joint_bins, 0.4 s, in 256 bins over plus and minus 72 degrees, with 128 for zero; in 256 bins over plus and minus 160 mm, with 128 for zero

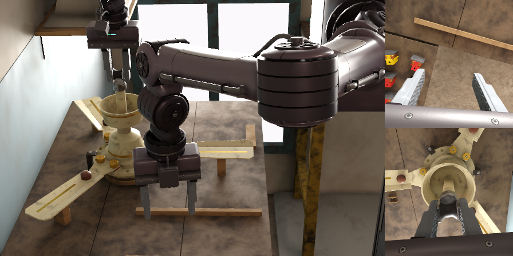R joints 122 15 -125 83 -68 34 -115, 544 -93 258, 0 0 -100, 100 0 0, 27. L joints 119 61 -124 120 -76 7 -114, 403 275 172, 0 0 -100, -98 -18 0, 67. Torso joints 754. Base. Camera 290 1168 861, 6 -86 -50, -100 -6 -3

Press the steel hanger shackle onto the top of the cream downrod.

130 129 129 129 126 129 128 38 128 129 128 129 128 128 128 156 128 128 128 128
